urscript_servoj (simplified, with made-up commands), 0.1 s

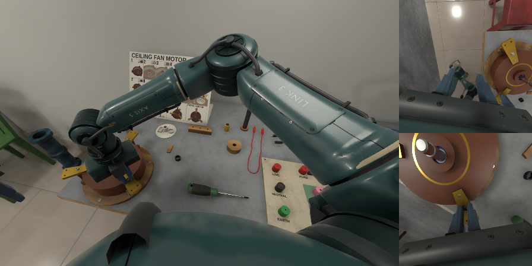R joints 99 -8 -110 84 -78 70 68, 382 112 88, -1 0 -100, 34 -94 0, 9. L joints 132 80 -127 129 -82 89 -89, 330 327 182, 1 0 -100, 70 -71 1, 46. Torso joints 398. Base. Head -18 46. Camera 105 -26 507, 66 -22 -72, -32 -95 0
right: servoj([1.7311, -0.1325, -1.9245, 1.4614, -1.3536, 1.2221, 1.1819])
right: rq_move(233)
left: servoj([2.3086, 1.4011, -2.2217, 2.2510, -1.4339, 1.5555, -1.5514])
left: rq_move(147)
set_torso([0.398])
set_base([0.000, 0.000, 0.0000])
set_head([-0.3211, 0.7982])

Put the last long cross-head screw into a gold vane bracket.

right: servoj([1.7478, -0.1411, -1.9507, 1.4529, -1.3275, 1.1955, 1.6487])
right: rq_move(254)
left: servoj([2.3080, 1.3997, -2.2219, 2.2483, -1.4331, 1.5547, -1.5530])
